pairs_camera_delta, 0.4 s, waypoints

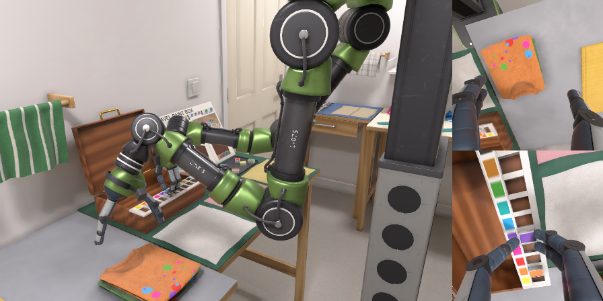R -204 132 1231, 2 94 35, 76 21 -62, 22, tips 0 -22 146, 12 17 147, -12 18 147. L -225 181 826, 2 94 35, -80 22 -56, 126, tips 0 75 145, 12 -74 147, -12 -74 147. Base. Camera 640, -2 -94 -34

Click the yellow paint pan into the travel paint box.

R: position x=+68 y=-66 z=+89 rotation rx=+0.3 ry=+25.1 rz=+9.3 grip=+15 thumb thumb_x=+0 thumb_y=-6 thumb_z=+0 index index_x=+0 index_y=+9 index_z=+0 middle middle_x=+0 middle_y=+9 middle_z=+0 | L: position x=+0 y=+0 z=+0 rotation rx=-0.1 ry=+0.0 rz=+0.0 | base forward=+0 left=+0 turn_left=+0.0
